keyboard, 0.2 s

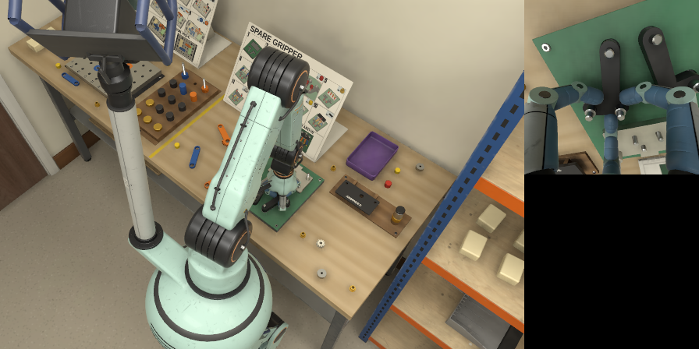R 61 1301 770, -3 100 -3, -7 2 100, 26, tips 0 -19 131, 17 9 130, -21 11 131. Base. Camera 1322, 0 83 55, 100 0 0

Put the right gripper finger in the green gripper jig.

> f5 x14
